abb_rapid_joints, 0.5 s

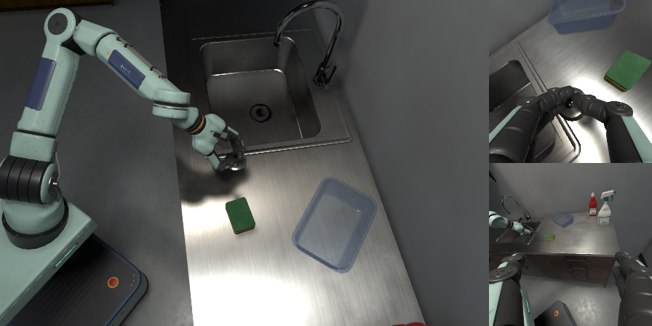R joints -30 -10 -13 112 14 55 28, 481 -64 1277, 38 75 -54, 77 -58 -25, 152, tips 0 -92 177, 15 90 178, -15 90 178. L joints -58 -48 -67 122 -105 67 96, 441 628 1004, 54 26 -80, 20 -96 -18, 3, tips 0 14 175, 15 -2 175, -15 -20 178. Torso joints 453. Camera 704 197 1973, -21 40 -89, 82 57 6
T_ROB_R: MoveAbsJ [-30.4,-9.9,-13.5,112.3,13.7,55.2,27.8], vmax, fine, tool0;
T_ROB_R: g_MoveTo 152.3;
T_ROB_R: Set_thumb [0.0,-91.8,176.7];
T_ROB_R: Set_index [15.2,90.1,178.2];
T_ROB_R: Set_middle [-15.2,90.1,178.2];
T_ROB_L: MoveAbsJ [-58.0,-48.3,-66.8,121.8,-105.4,67.3,95.7], vmax, fine, tool0;
T_ROB_L: g_MoveTo 2.9;
T_ROB_L: Set_thumb [0.0,14.3,175.4];
T_ROB_L: Set_index [15.2,-2.2,174.6];
T_ROB_L: Set_middle [-15.2,-20.0,177.9];
Set_torso [452.6];

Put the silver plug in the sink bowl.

T_ROB_R: MoveAbsJ [-30.4,-9.9,-13.4,112.1,13.5,55.3,28.1], vmax, fine, tool0;
T_ROB_L: MoveAbsJ [-53.3,-48.0,-69.9,114.0,-109.7,68.9,100.9], vmax, fine, tool0;
T_ROB_L: g_MoveTo 0.0;
T_ROB_L: Set_thumb [0.0,6.9,172.2];
T_ROB_L: Set_index [15.2,-2.0,174.1];
T_ROB_L: Set_middle [-15.2,-9.9,174.0];
Set_torso [451.4];
